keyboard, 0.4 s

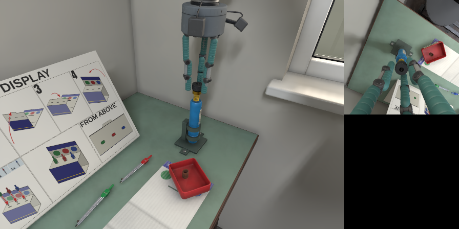R 73 267 539, 0 100 0, 64 0 -77, 35. Base. Camera 1258, 1 56 83, 100 -2 0

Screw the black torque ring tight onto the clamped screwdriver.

> q9
